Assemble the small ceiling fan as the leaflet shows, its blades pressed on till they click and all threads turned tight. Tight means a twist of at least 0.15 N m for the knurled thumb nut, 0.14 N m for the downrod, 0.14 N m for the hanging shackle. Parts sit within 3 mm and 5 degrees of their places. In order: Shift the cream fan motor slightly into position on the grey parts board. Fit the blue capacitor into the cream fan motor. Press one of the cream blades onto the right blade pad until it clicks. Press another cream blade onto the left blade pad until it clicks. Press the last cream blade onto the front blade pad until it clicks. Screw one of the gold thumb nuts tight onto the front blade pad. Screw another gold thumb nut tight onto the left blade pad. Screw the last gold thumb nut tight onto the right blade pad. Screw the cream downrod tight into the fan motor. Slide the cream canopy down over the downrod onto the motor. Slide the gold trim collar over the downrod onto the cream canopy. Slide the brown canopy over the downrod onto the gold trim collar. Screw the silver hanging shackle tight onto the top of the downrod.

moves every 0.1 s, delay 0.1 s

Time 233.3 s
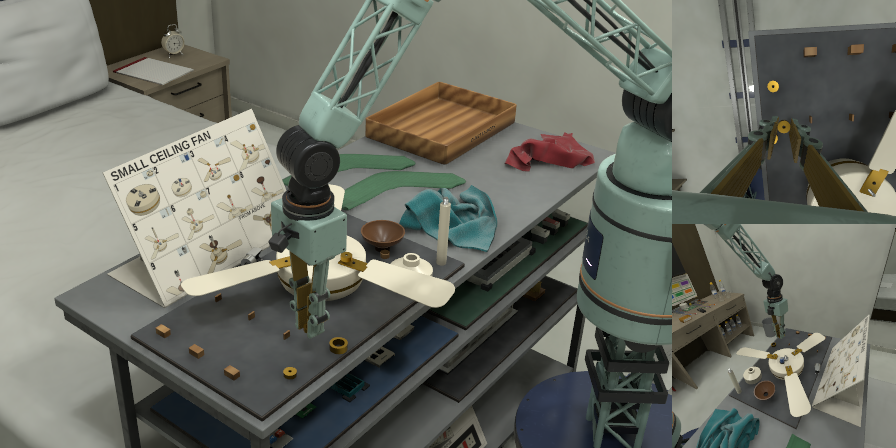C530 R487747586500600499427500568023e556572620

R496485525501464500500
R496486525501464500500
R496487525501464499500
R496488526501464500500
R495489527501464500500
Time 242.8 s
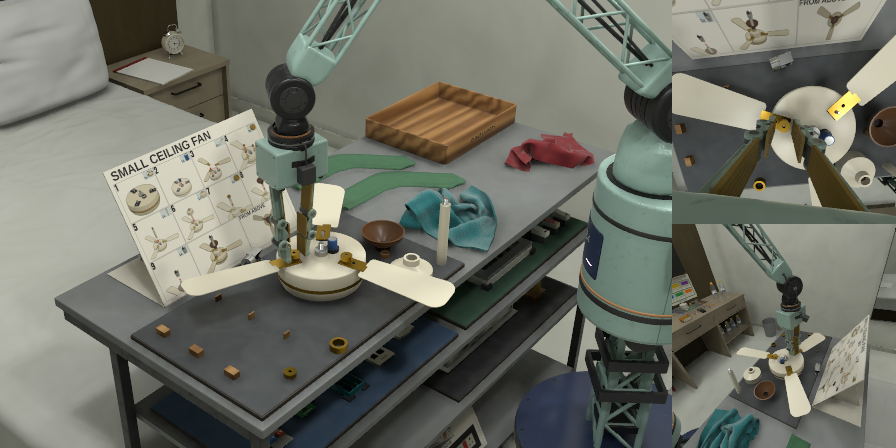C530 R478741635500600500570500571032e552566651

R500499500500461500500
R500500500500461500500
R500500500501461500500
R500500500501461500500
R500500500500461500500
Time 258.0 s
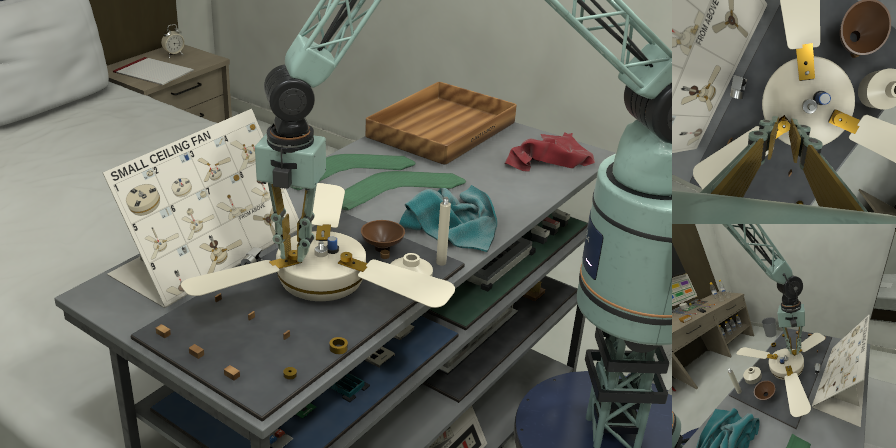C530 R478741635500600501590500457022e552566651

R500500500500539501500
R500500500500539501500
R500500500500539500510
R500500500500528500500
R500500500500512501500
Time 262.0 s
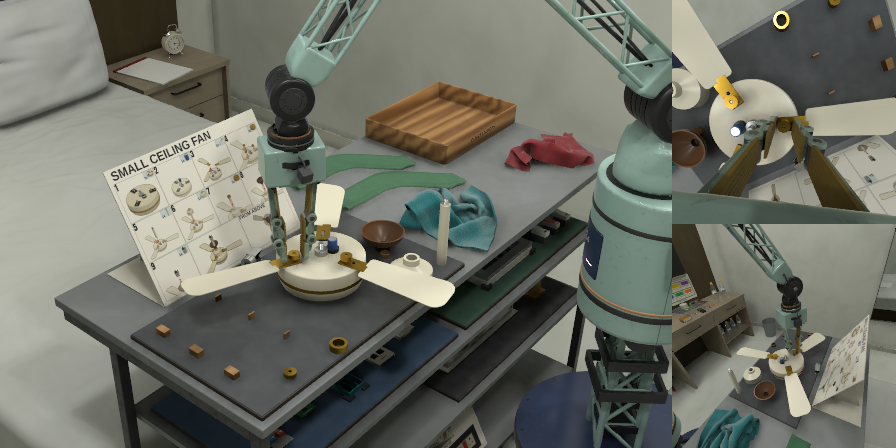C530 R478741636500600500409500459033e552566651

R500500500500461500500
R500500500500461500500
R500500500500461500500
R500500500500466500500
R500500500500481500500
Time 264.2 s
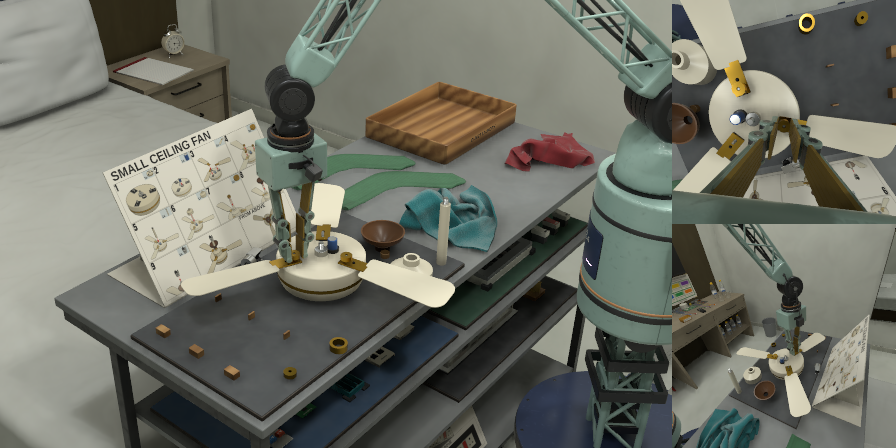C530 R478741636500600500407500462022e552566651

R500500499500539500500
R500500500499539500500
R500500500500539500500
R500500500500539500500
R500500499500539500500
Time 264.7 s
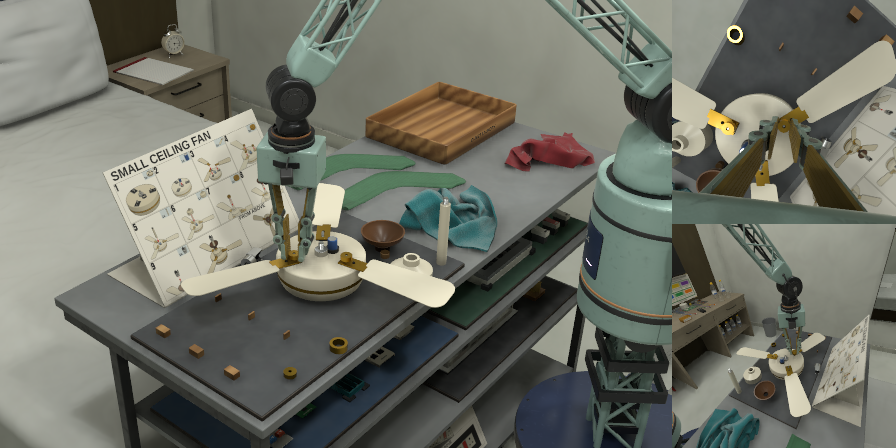C530 R478741636500600501407500536022e552566650

R500500500499539501500
R499500500500539501500
R499500500500539500500
R499500499500539500500
R499500500500539501500
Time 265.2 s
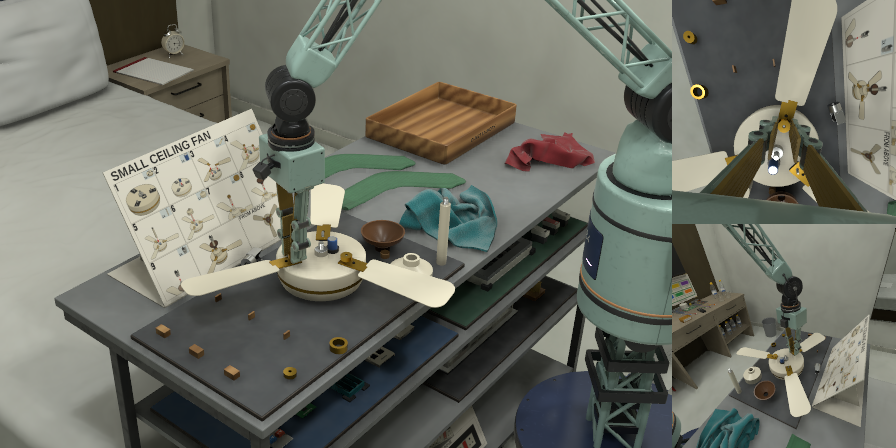C530 R478741636500600501457500590022e552566650

R499500500500539501500
R499500500500539501500
R499500500500539501500
R499500500499539501500
R499500500499539500500
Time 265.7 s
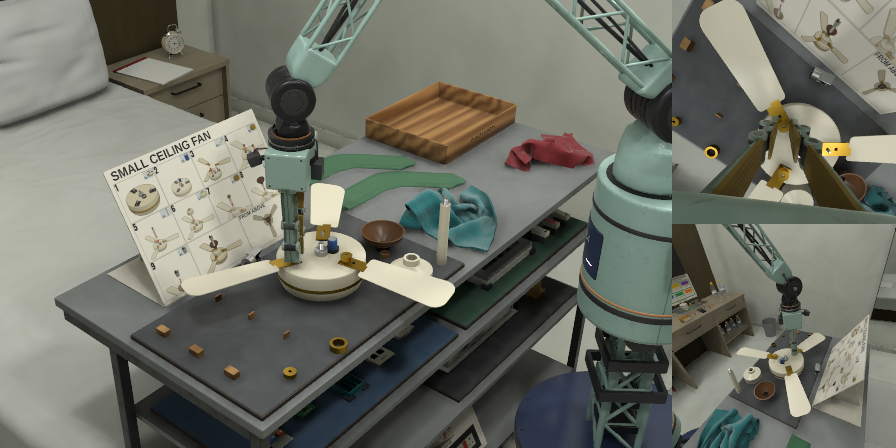C530 R478741635500600501530499595022e552566650

R499500500500539500500
R499500500500539501500
R499500500500539501500
R499500500500539500500
R499500500500539500500
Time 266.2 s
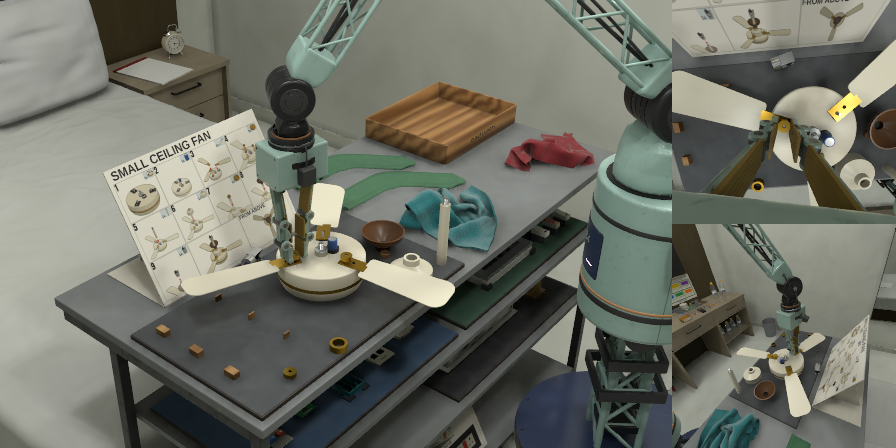C530 R478741635500600501587500549022e551566650

R499500500500539501500
R500500500500539501500
R500500500500539501500
R500500500500539501500
R500500500500539501500
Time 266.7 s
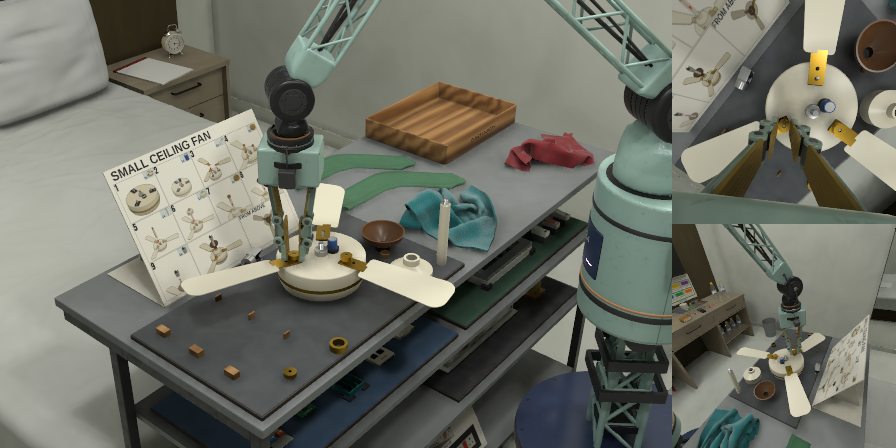C530 R478741635500600501597500475022e551566650

R500500500500539501500
R500500500500539501500
R500500500500539501500
R500500500500538500510
R500500500500525500500
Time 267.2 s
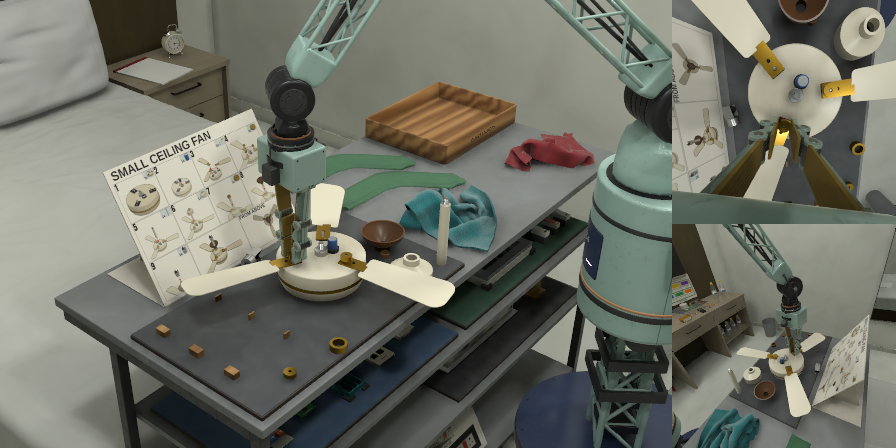C530 R478741635500600500554501416022e551566651

R500500500500510500500
hold
R500500500500498500500
R500500500500486500500
R500500500500470500500
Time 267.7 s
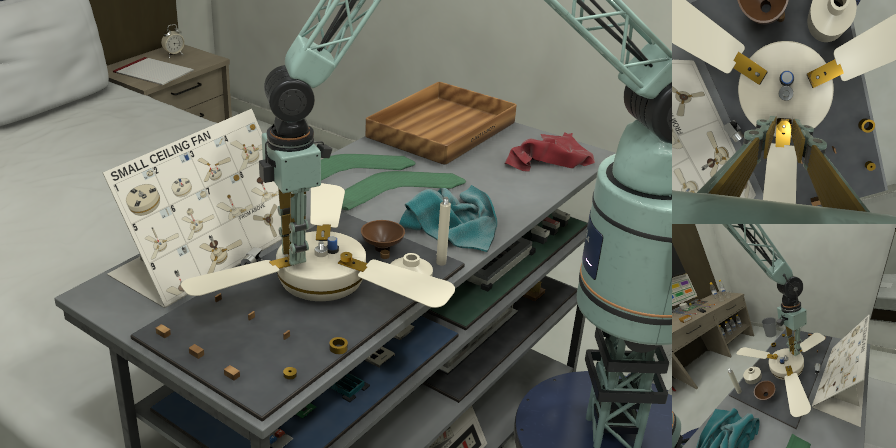C530 R478741635500600500543500410033e551566651

R500500500500462500500
R500500500500461500500
R500500500500461500500
R500500500500461500500
R500499500500461500500
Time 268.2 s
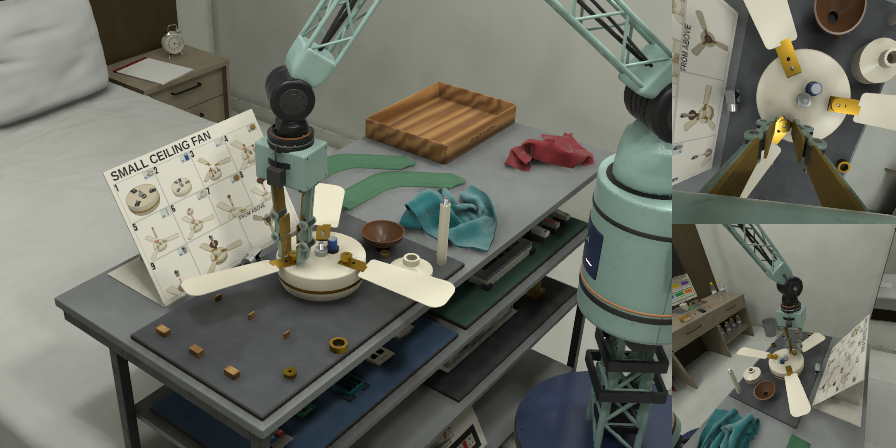C530 R478741635500600500592500460033e552566651

R500500500500461500500
R500500500500461500500
R500500500500461500500
R500500500500461500500
R500500500500461499500
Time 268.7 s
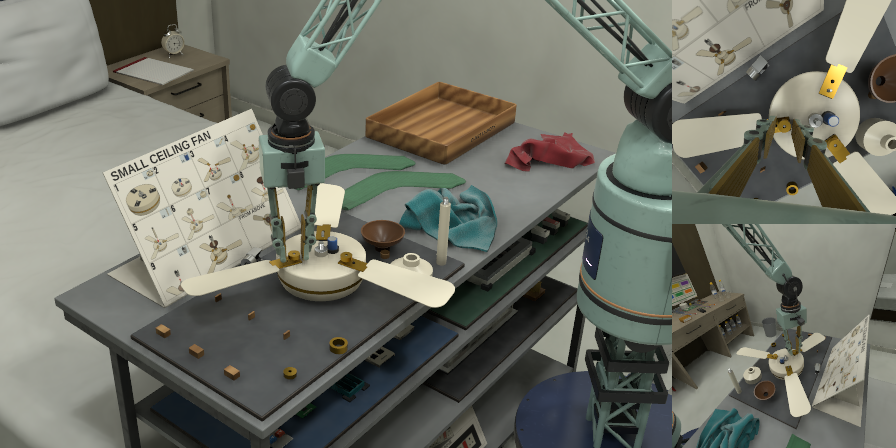C530 R478741635499600500594501534033e552566651

R500500500501461499500
R500500500500461500500
R500500500500461500500
R500500501500461500500
R500500500500461500500
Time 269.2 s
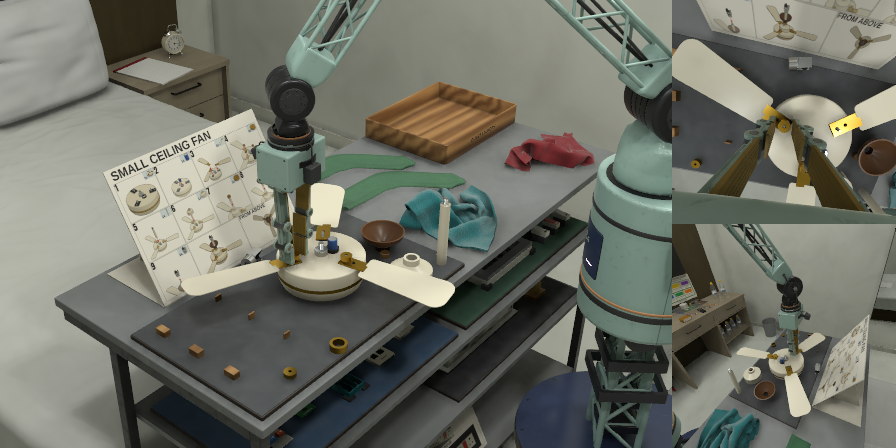C530 R478741636500600500545500589033e552566651

R500500500500461500500
R500500500500461500500
R500500500500462500500
R500500500500461500500
R500500500501461500500
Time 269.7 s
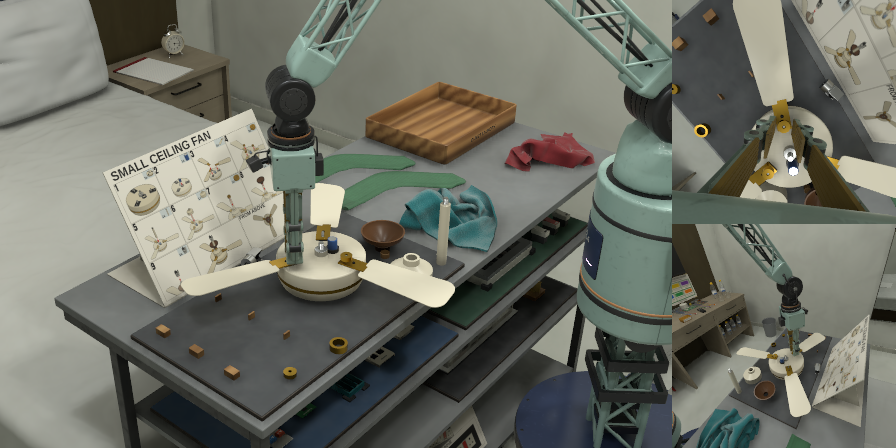C530 R478741636500600500472500596033e552566651

R500500500501461500500
R500500500500461500500
R500500500500461500500
R500500500500462500500
R500500500500475500500
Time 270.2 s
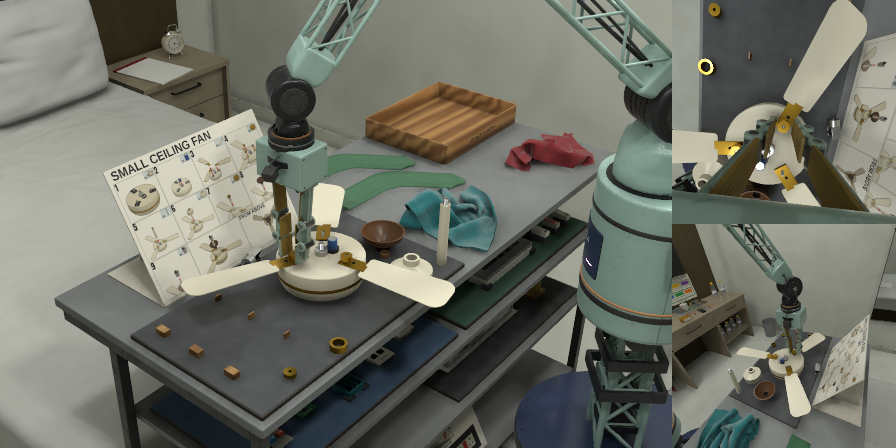C530 R478741635499600500414499550033e552566651

R500500500500491500500
hold
hold
R500500500500500500484
hold
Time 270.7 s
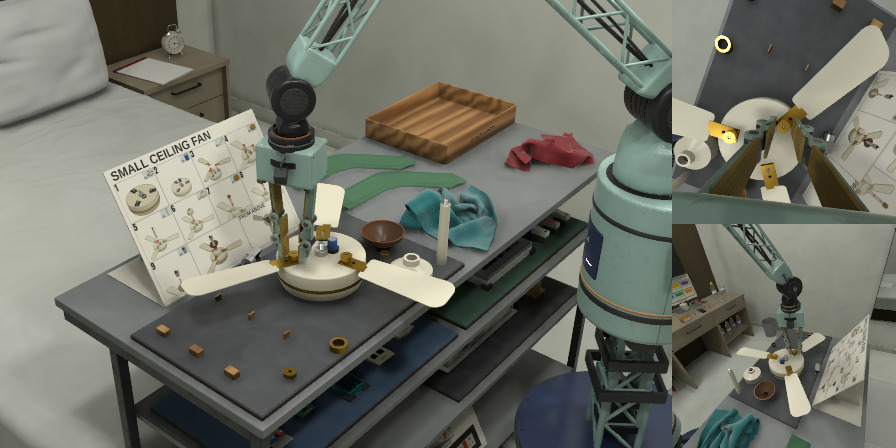C530 R478741635499600500407499536033e552566651

hold
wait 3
R500500500500500500493
hold
hold
R500500500500517500504
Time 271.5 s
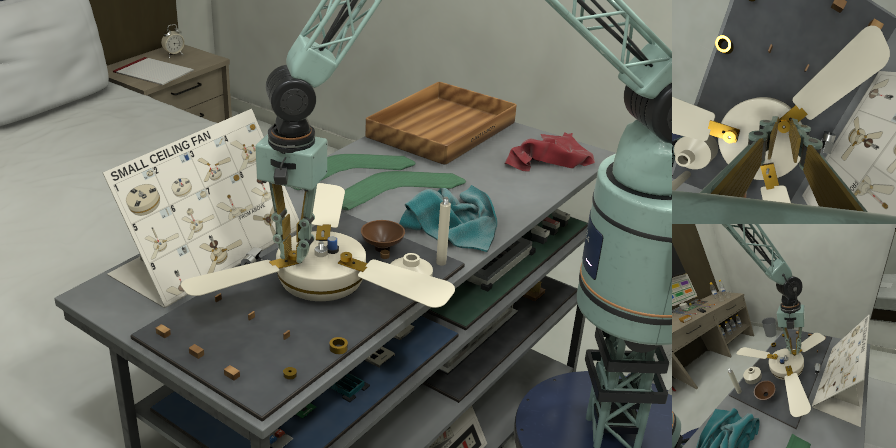C530 R478741635499600500407499536022e552566651

R500500500500534500500
R500500500500540500500
R500500500500540500500
R500500500500539500500
R500500500500539500500
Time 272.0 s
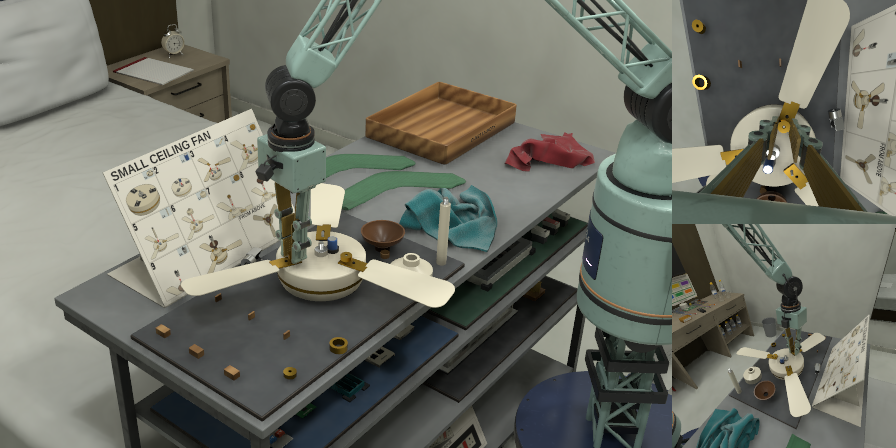C530 R478741635500600501447499585022e552566650

R500500500500539500500
R500500500500540500500
R500500500500540501500
R500500500500539501500
R500500500499539500500
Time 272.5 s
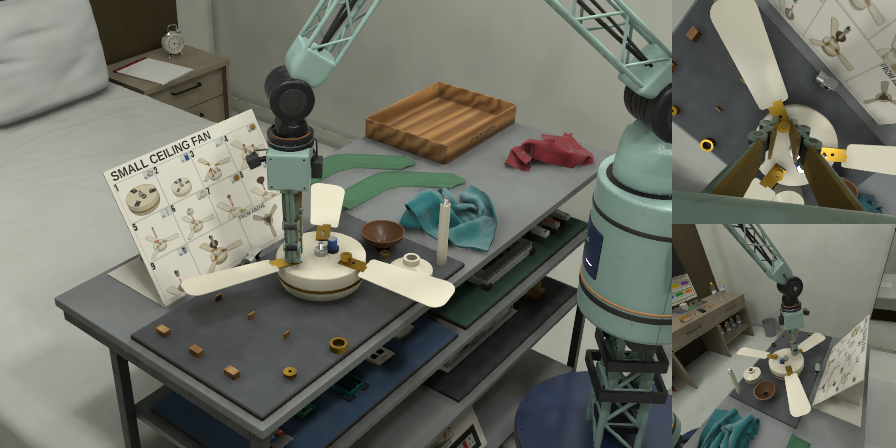C530 R478741636499600501520499598022e552566650

R500500500499539500500
R500500500500539500500
R500500500500539501500
R500500500499540500500
R500500500499540500500
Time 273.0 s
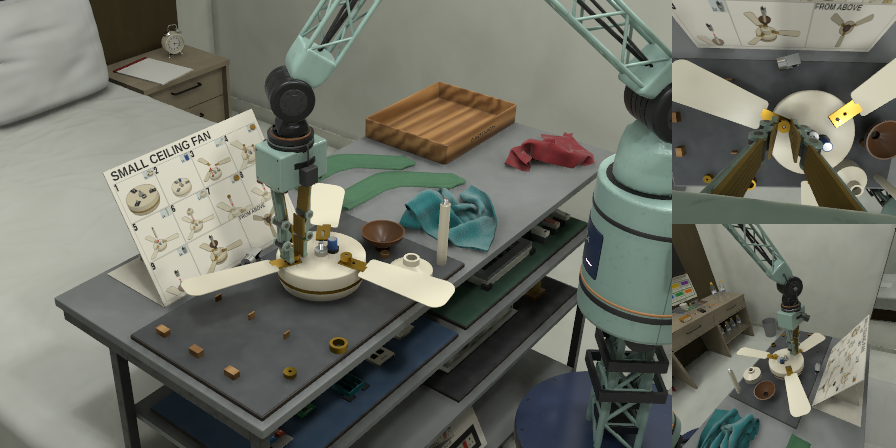C530 R478741636500600501582500557022e551566651

R500500500500539500500
R500500499500539501500
R500500499500537500500
R500500500500533500500
R499500500500526500490
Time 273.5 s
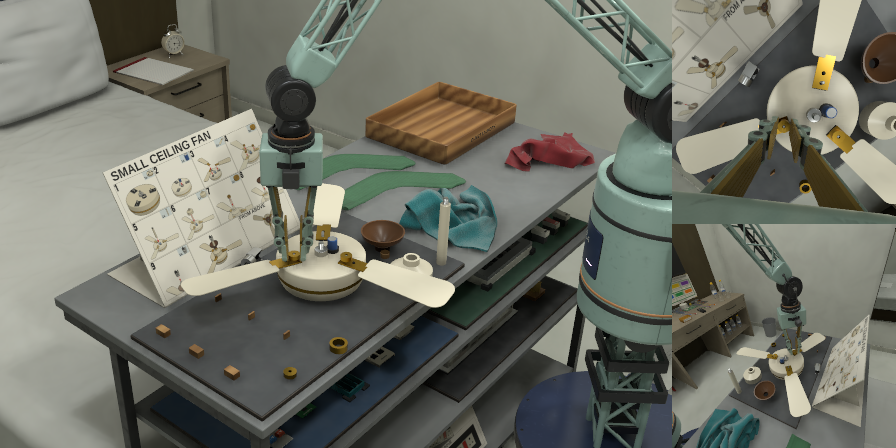C530 R478741635500600501599500489024e551566650

R500500500500520501490
R500500500500515501490
R500500500500510501500
R499500500500506500500
hold
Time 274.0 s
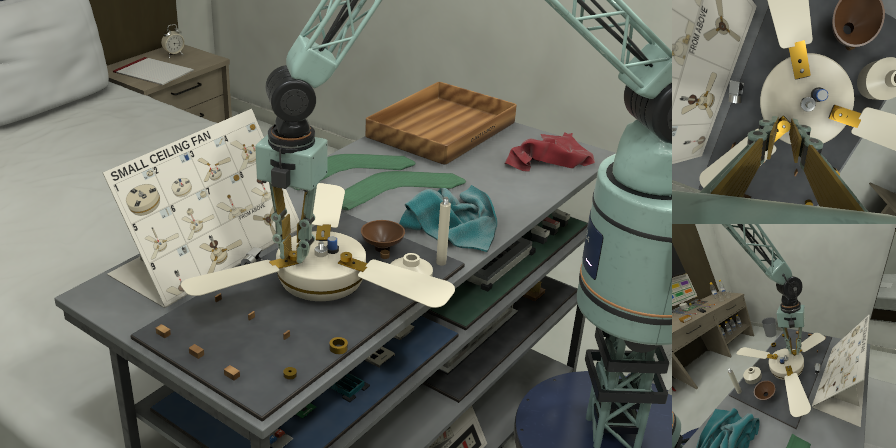C530 R478741635499600501592501460024e552566650

hold
hold
hold
R500500500500500500512
hold
hold
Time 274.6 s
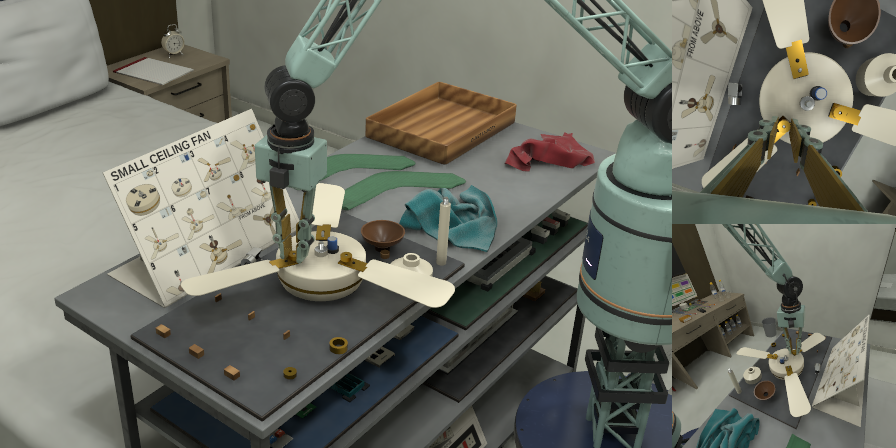C530 R478741635500600501591500459024e552566650

hold
hold
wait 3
R500497500
R500494500
R500490499500499500500
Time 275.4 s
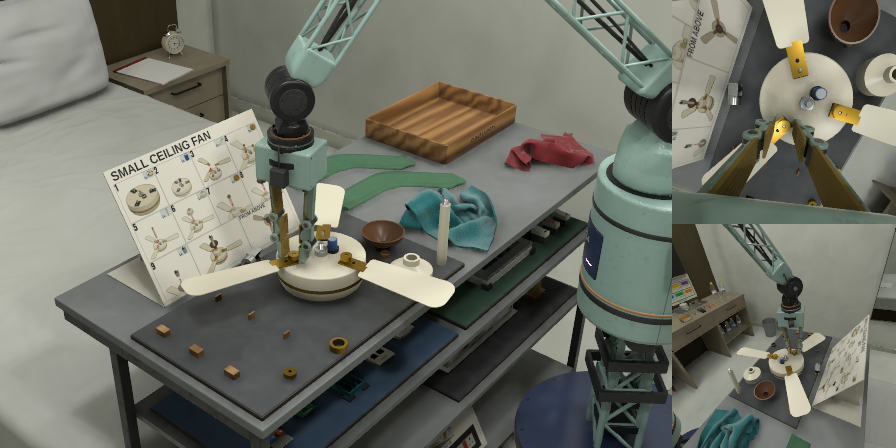C530 R478740636500600501591500459036e552565651

R499488497500497500503
R499486490500491500500
R500487483500484500500
R500491473500476500500
R500495466500469500500
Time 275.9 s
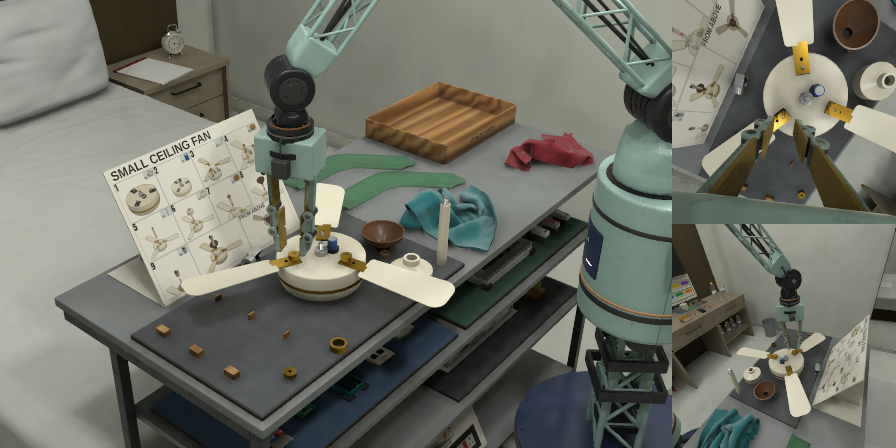C530 R478734630499600501597501476039e556562647

R500498460500464499500
R500500458500462499500
R499503457499461500500
R500506457499461500500
R500507457499461500500
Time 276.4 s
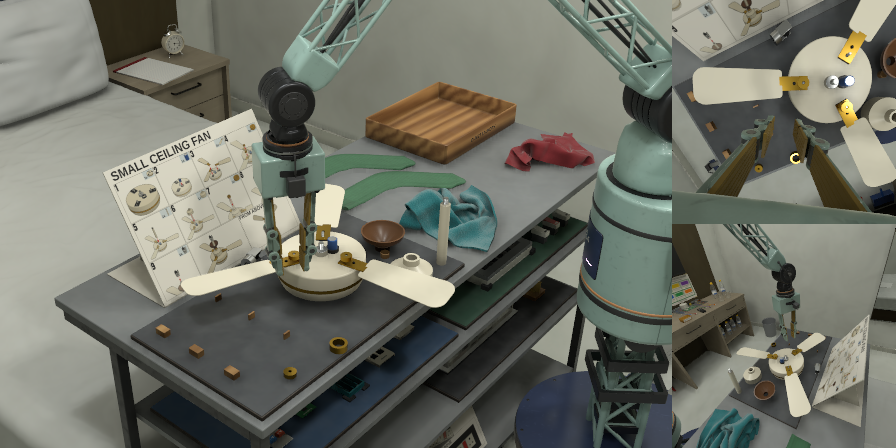C530 R478734608500600501589500545039e556566633

R499509457499462500500
R499511459499462500500
R499514459499461500500
R500516460498461500500
R500517460498462500500
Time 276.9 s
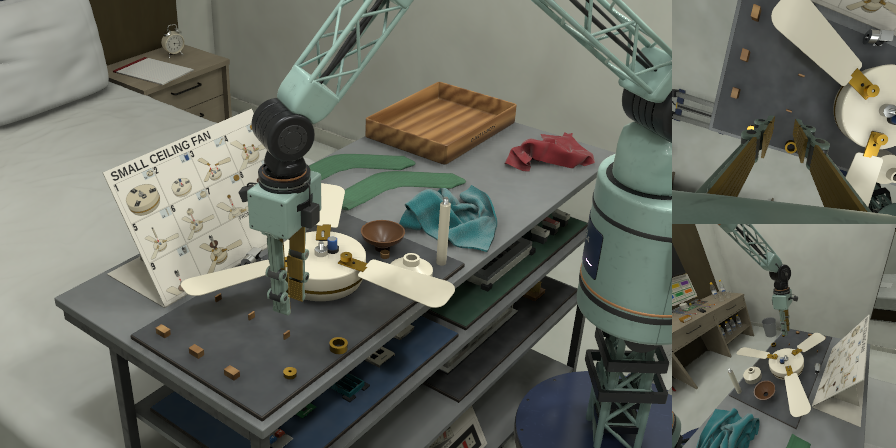C530 R478740584500600502534498594039e554575619

R500518463498464501500
R500520466499466501500
R500519474499473501500
R500517481498481500500
R499511490498489500500
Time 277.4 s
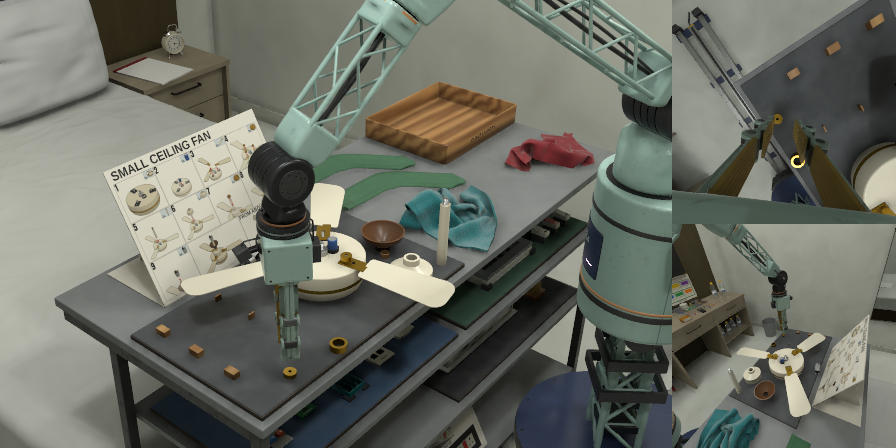C530 R479750567500600502474499596039e552585608

R499508496499496501500
R500503499
hold
R500501500499500500500
hold
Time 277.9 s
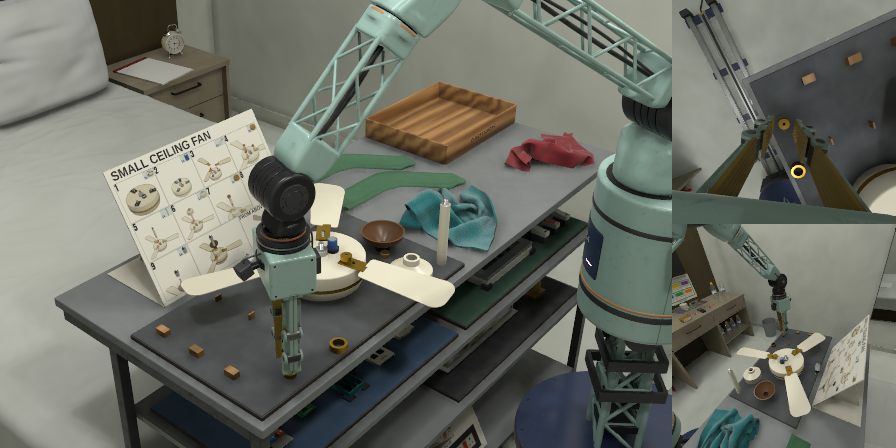C530 R478753565500600501467499594039e552586607

hold
hold
R502505501
R503511502
R502515502
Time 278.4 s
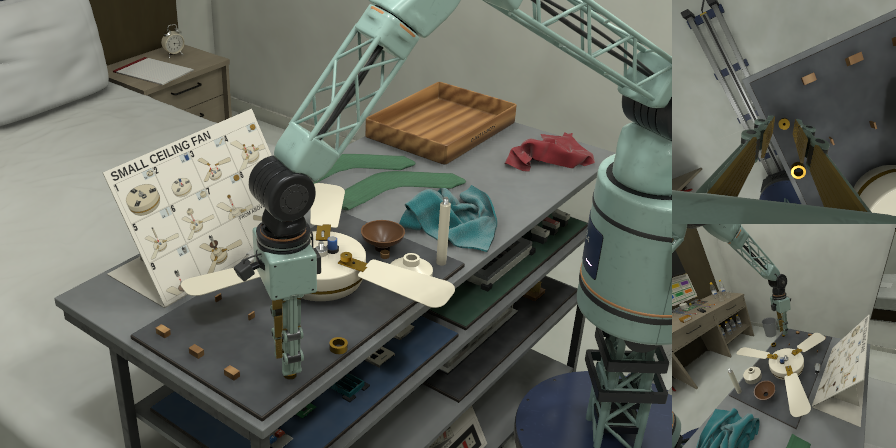C530 R479754565500600500467500594039e551587607

R501513501
R500510500
R500506500
R500503500
hold
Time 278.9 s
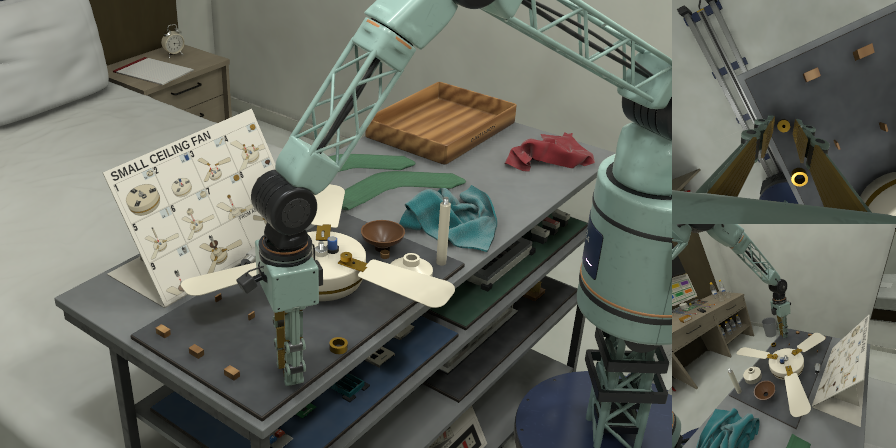C530 R479760565500600500467500594039e549590606

hold
R500500500500500500471
hold
hold
hold
hold
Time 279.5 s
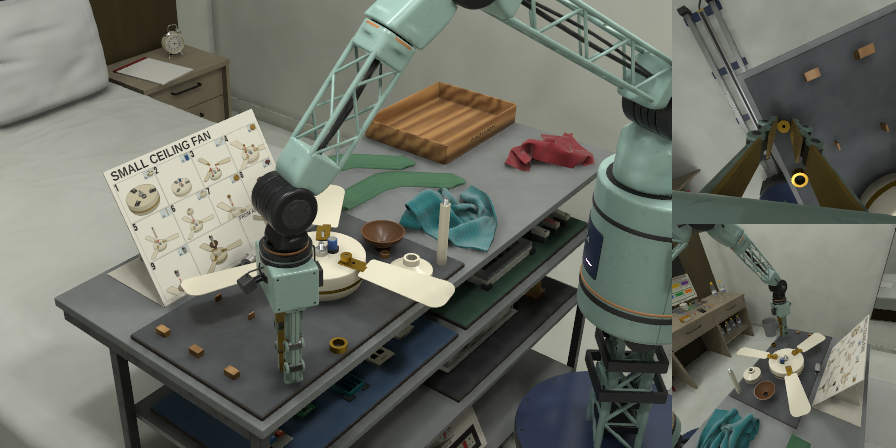C530 R479760565500600500467500594024e549590606

hold
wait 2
R500497500
R500494500
R500489501500499500500
R501486503500497500500
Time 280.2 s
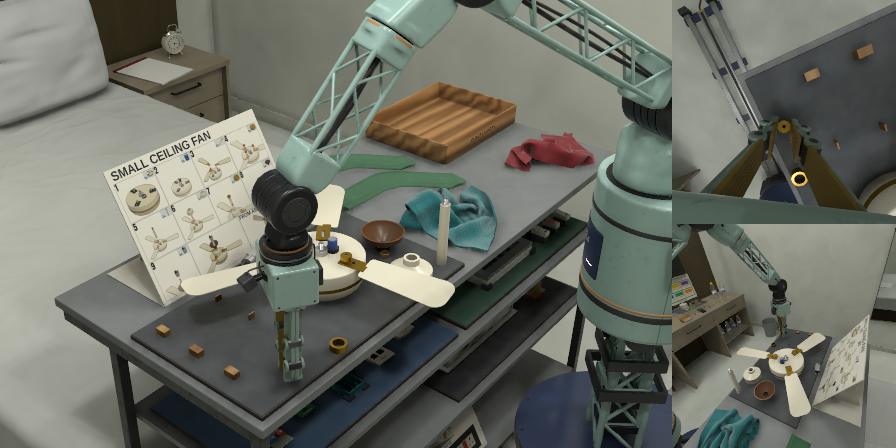C530 R479758566500600500467500594023e550588607

R502482510500492500500
R503480518500485500500
R504477528500476499500
R506477536501469499500
R506478540501466499500
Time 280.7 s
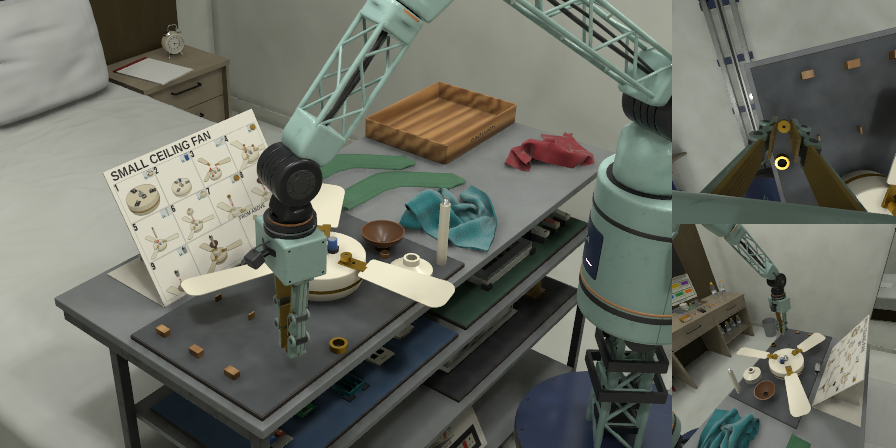C530 R480748575499600499440500580023e554577616

R506480540501465499500
R506482541501465499500
R506484542502466499500
R506485542502466499500
R506487542502466499500
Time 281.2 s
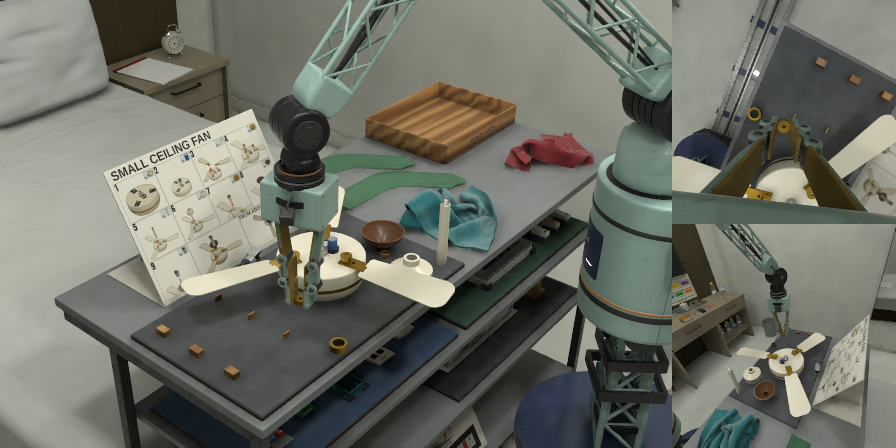C530 R484737598499600499403499526023e559565631

R507488543502466499500
R507489543502466499500
R506490543502466499500
R507491543501466499500
R507493542501466499500
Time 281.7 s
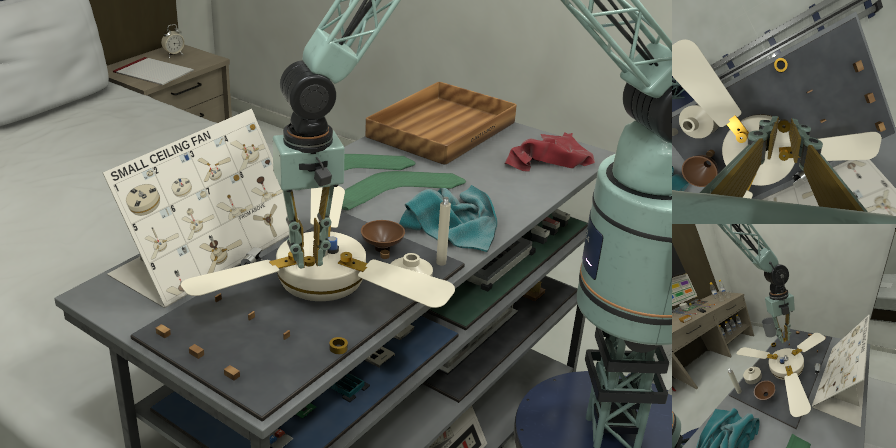C530 R487731621499600499408499461023e562557645

R506494543501467500500
R506496543502467500500
R506498543502466500500
R507500543502466499500
R506505539502470499500
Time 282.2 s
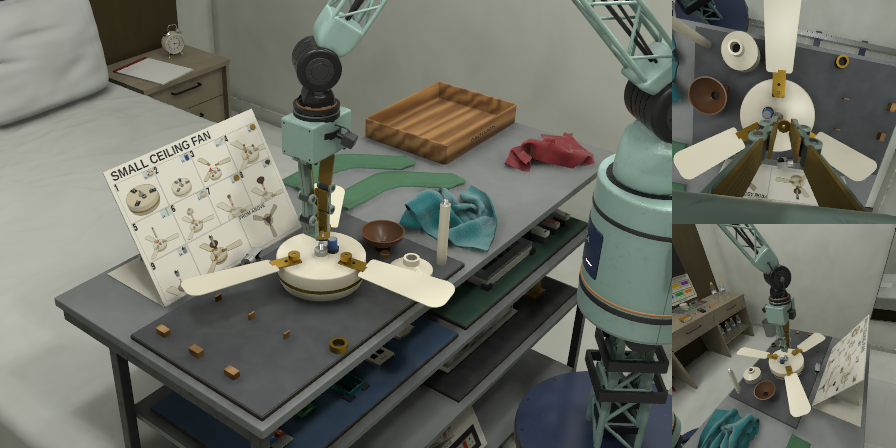C530 R490729644499600499450499413023e564553659

R505509533501475500500
R504513523501482500500
R502514514501489500500
R501513506502495500500
R501509502
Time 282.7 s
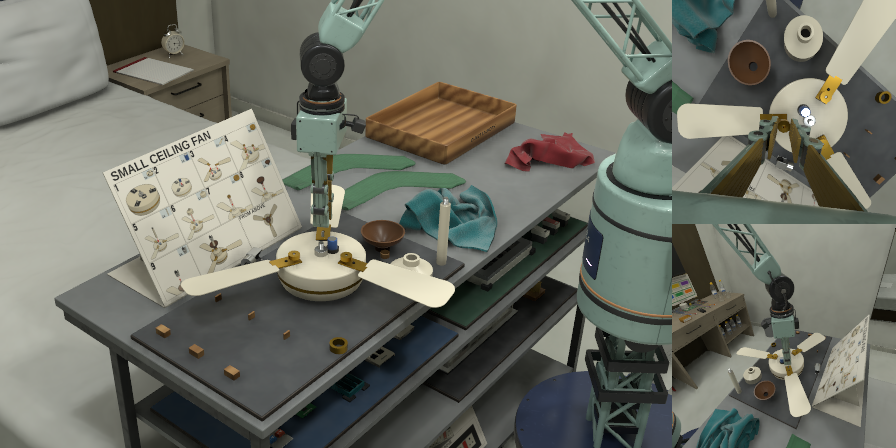C530 R492735658500600499485499401023e560555665

R500505500
hold
hold
hold
R500501500
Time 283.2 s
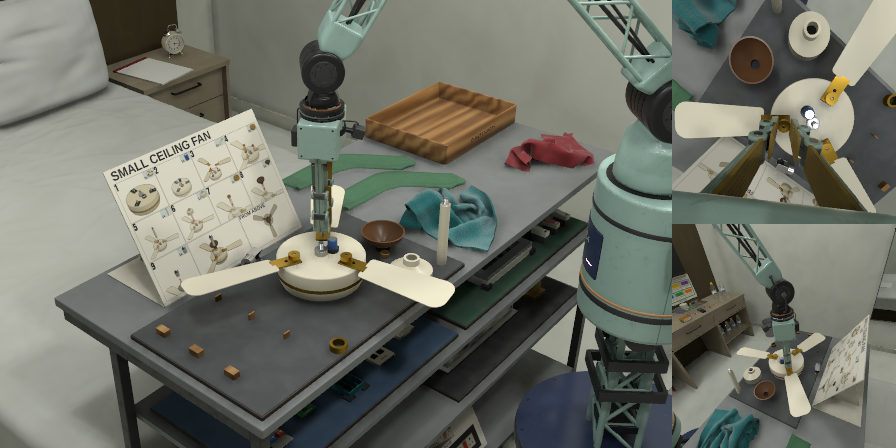C530 R492737658500600500485500401023e560556665

R500502500
R500503500
R500504500
R500505500
R500505500
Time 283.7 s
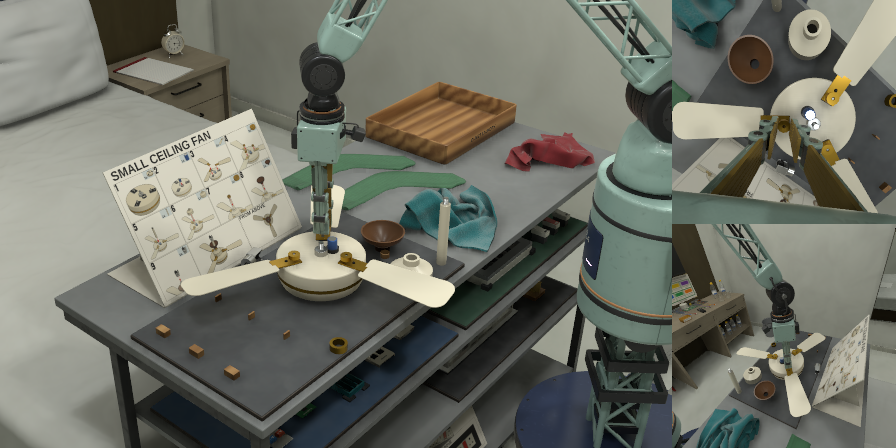C530 R492739658500600500485500401023e559557664

R500504500
R500504500
R500504500
hold
R500500500
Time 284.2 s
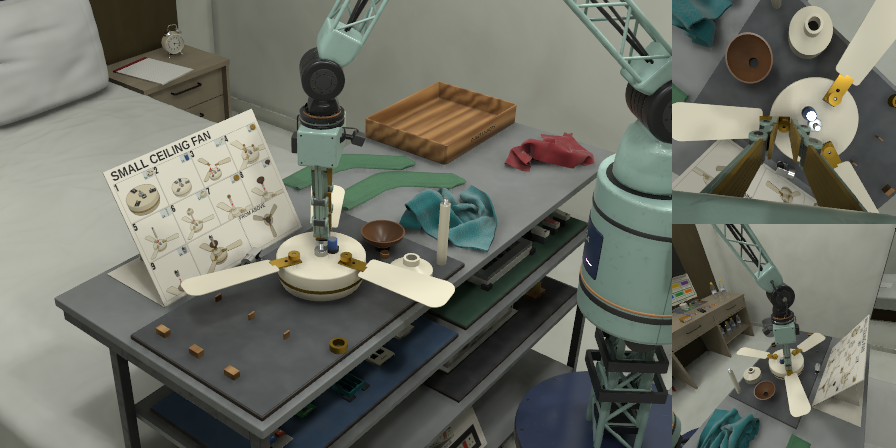C530 R492741658500600500485500401022e557558664

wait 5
R500500500500517500500
R500500500500534500500
R500500500499540500500
R501500500499540500500
R500500500500539500500
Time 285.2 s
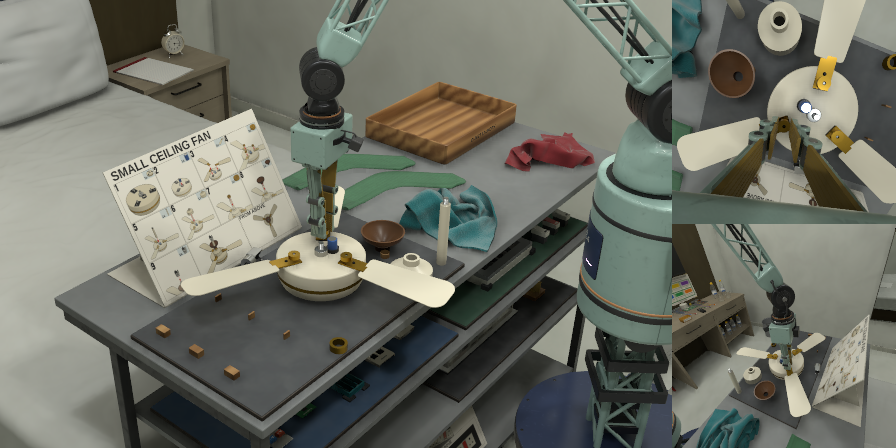C530 R492741658500600500440500420022e557558665

R501500500500539500500
R500500499500540500500
R500500499500541500500
R500500499500540500500
R500500500499540500500
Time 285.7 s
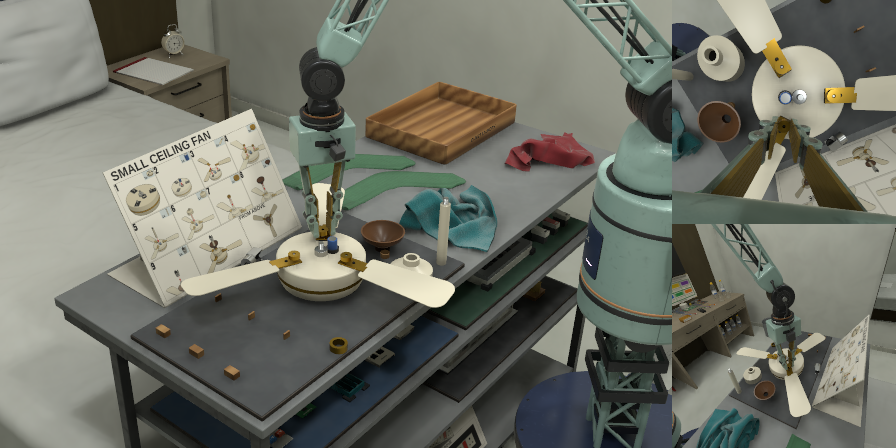C530 R492741658500600501401500484022e557558664

R500500500499539500500
R500500500500539500500
R500500499500540500500
R500500499500540500500
R500500499499540501500
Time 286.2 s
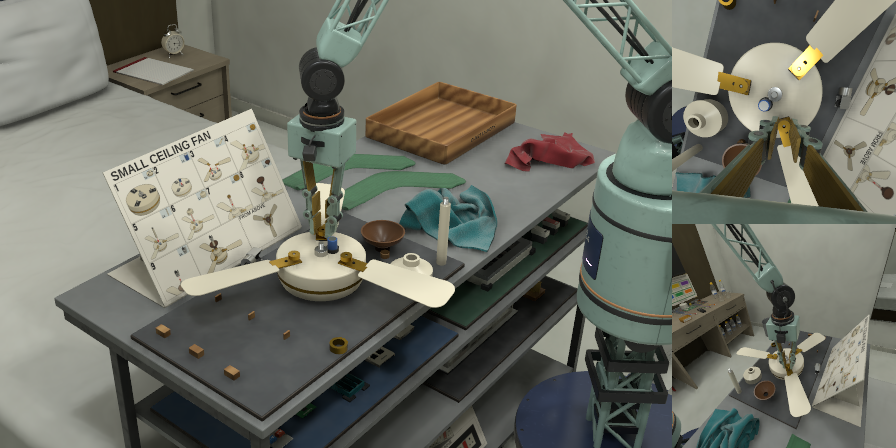C530 R492741658500600500418500557022e557558664

R500500499499540501500
R500500500500540500500
R500500499500540499500
R500500499499540500500
R500500499499540501500
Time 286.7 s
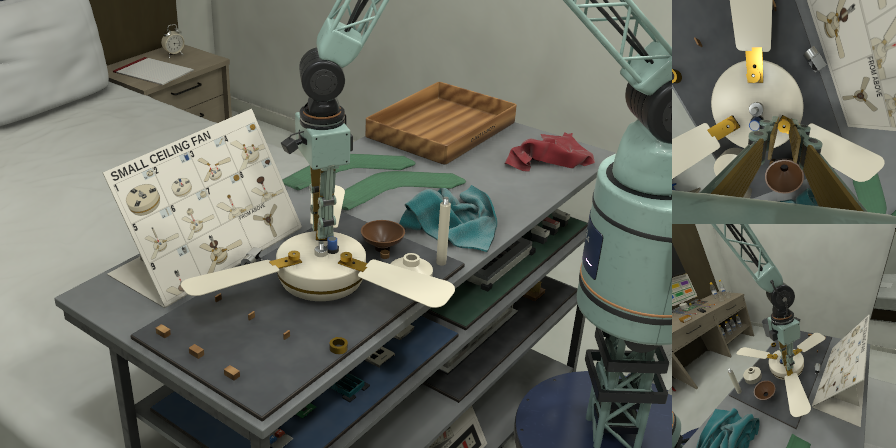C530 R492741658500600500489500599022e557558664

R500500499500540500500
R500500500500540499500
R500500500499540500500
R500500500499540500500
R500500499499539500500
